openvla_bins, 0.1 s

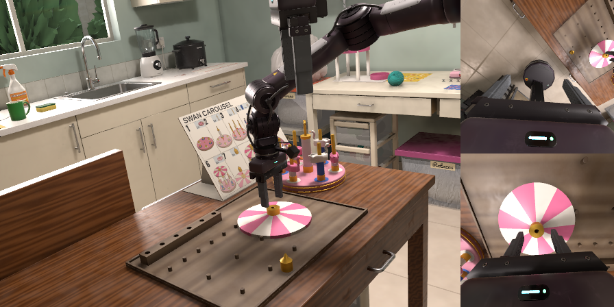R 114 119 1225, 13 94 31, -63 32 -71, 56. L 94 -107 633, 13 94 31, -1 -31 95, 110. Base. Camera 586, -13 -94 -31

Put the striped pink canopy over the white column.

128 128 128 128 126 127 130 128 128 128 128 128 128 255 128 128 128
